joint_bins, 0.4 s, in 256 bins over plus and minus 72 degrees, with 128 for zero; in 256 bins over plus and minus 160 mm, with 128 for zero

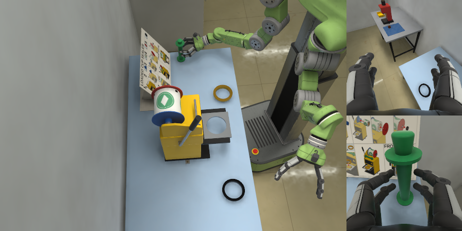R joints 59 -15 22 61 98 -53 1, 457 -484 92, 93 -18 -33, -19 -98 0, 41, tips 18 -29 147, 18 29 146, -18 28 147, -18 -28 147. L joints 62 -26 89 82 50 -112 117, 364 607 532, 57 58 -58, 71 -70 0, 126, tips 18 74 147, 18 -74 147, -18 -74 147, -18 74 147. Torso joints 761. Base. Camera 811 810 1667, -9 -48 -87, -95 31 -7

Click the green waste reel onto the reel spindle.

128 128 128 128 128 128 128 31 128 140 128 128 117 128 128 117 128 128 139 128 128 128 128 128 128 128 128 255 128 128 128 128 128 128 128 128 128 128 128 128 128 128 128 128
